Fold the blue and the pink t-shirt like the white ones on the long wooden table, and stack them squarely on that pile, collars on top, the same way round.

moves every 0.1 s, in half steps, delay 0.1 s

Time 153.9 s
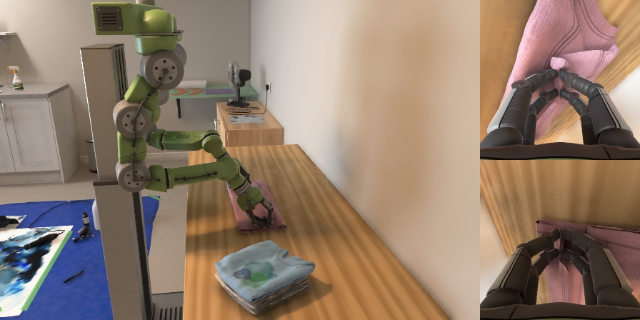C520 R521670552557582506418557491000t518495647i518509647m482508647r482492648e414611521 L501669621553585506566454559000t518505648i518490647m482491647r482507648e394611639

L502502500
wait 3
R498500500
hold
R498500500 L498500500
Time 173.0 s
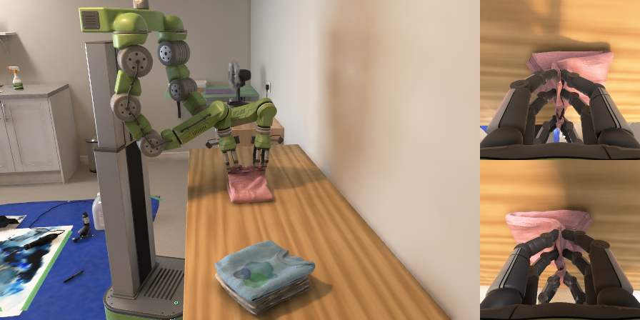C520 R489650631520598497489506599000t518494647i518510645m482510647r482493647e407613604 L518651635491599493511494401001t518506647i518489646m482489647r482506647e457604676

R494522510490500492500 L497522511488500501500
R494524510490500492500 L497524511488500501500
R494526510490500492500 L497526511488500501500
R494528510488500493500 L497526511487500499500
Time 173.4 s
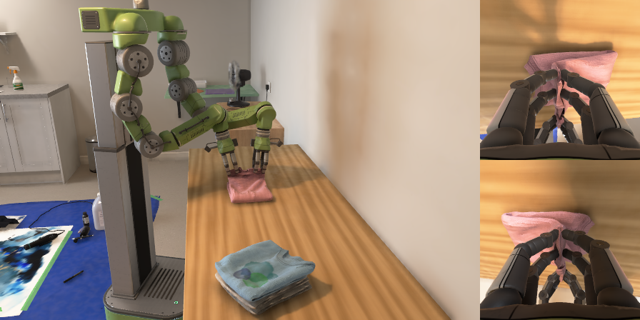C520 R488655633526596489489514598000t518494647i518510645m482510647r482493647e406614604 L518656637490598485511486402001t518506647i518489646m482489647r482506647e455607680

R494528510488498493500 L497528511485502500500
R494528510488498495500 L497528511485500500500
R496530509488498495500 L495528512487500499500
R496530509490500494500 L496528509489500499500
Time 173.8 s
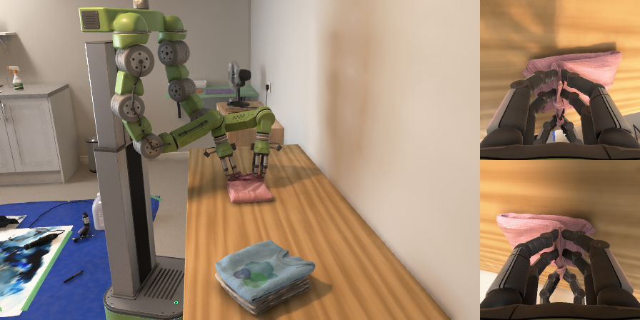C520 R488661636529594481489523597000t518493647i518510645m482510647r482493647e405615604 L517661639490596475511476403001t518506647i518489646m482489647r482506647e452609684

R496530507490500494500 L498528507489500499500
R495526505491500496500 L497526505490500501500
R497524505493498498500 L495522505492500500500
R497514503 L497512503
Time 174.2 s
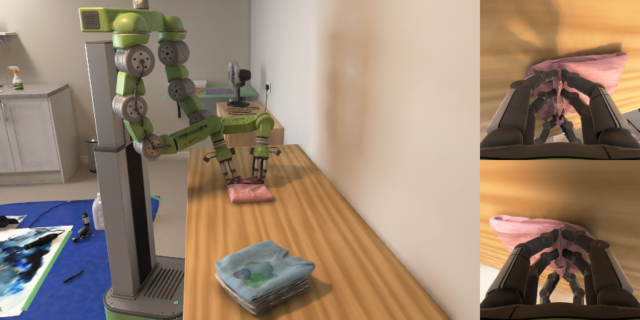C520 R488667637532591475489530595000t518493647i518510645m482510647r482493647e406615605 L517667640490594469511470405001t518506647i518490646m482490647r482506647e450611686

R498504500500500498500
L498500499
R497500497
hold
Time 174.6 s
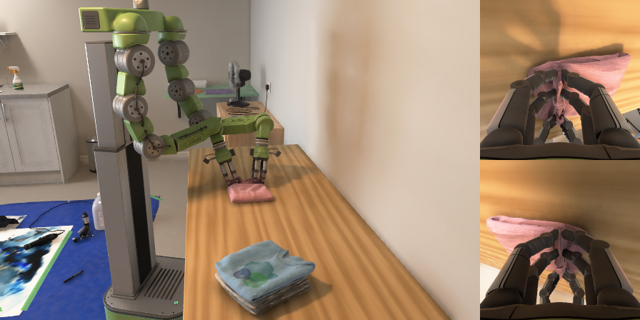C520 R488668637533591474489530595000t518493647i518510645m482510647r482493647e406615605 L517667641490594468511469405001t518506647i518490646m482490647r482506647e450611686

hold
L497500497
R497502497 L497502497
hold
hold
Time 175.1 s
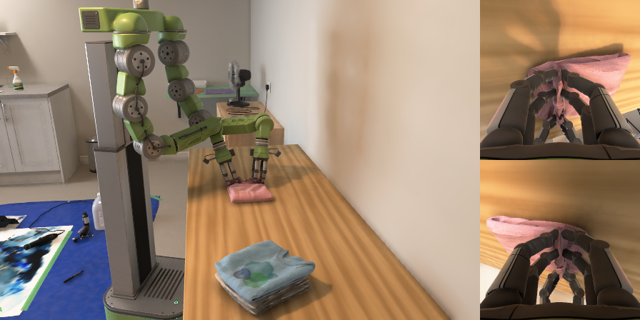C520 R488668637533591474489530595000t518493647i518510645m482510647r482493647e406615605 L517668640490594468511469405001t518506647i518490646m482490647r482506647e450611686

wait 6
R496498499t500522487i500471484m500469482r500530481 Lt500478487i500530483m500531482r500470480
R496498501t500505495i500489494m500488493r500511492 L496498501t500495494i500512493m500513492r500489491
R499498502t500487499i500509500m500508499r500489499 L497498503502500500500t500513499i500492500m500492499r500511499
R499498502502500501500t500483500i500515501m500515500r500483500 L497498503t500517499i500485501m500485500r500517499
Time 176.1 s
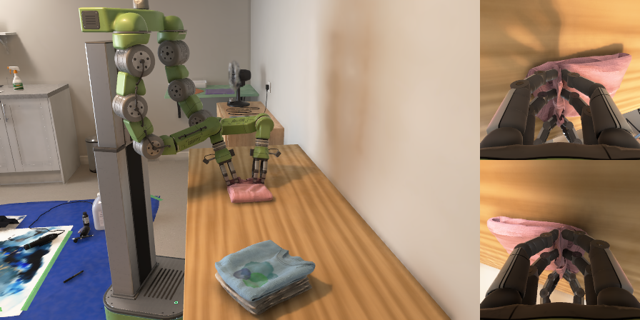C520 R488668637533591474489530595002t518492647i518509645m482510646r482492647e406615605 L517667641490594468511469405002t518509647i518491645m482490646r482508646e450611686

R497498503t500482500i500519502m500518501r500481500 L498496500t500518500i500482502m500483501r500519500
R497496503t500490501i500512502m500512501r500487501 L499496502502500500500t500510500i500488501r500513500
R499496502502500500500t500498500i500504501m500504500r500496500 Lt500503500i500496500m500496500r500505500
R499498502 L499498502502500501500t500499501r500500501
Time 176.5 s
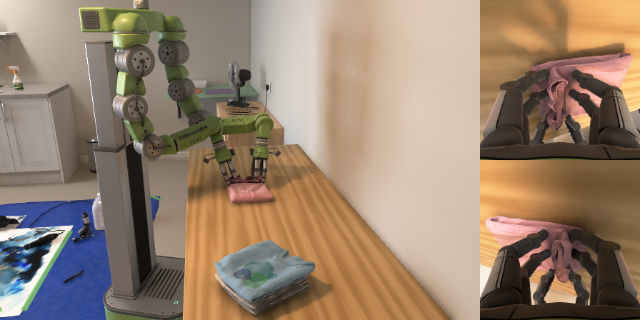C520 R488667638532592475489529595036t518474647i518526647m482526647r482474646e406615605 L517667641490595470511471405036t518527646i518474647m482474646r482526646e450611686

R498498500502500500500 Li500501500m500501500
R497498503m500499500 L499496502t500499500i500503500m500502500r500498500
R497498503502500500500 L497498503502500500500t500492497i500512497m500512497r500489497
R497498503 L497498503t500487496i500518495m500518495r500482495
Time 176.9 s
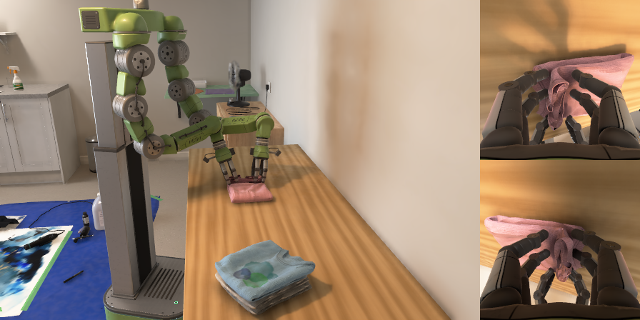C520 R488667639532592477489528595034t518475647i518525647m482525646r482475646e406615605 L517667642489595471511472405030t518524646i518478646m482477646r482523646e450611686

Lt500501501i500497501m500498501r500502501
L498498499t500506502
hold
hold
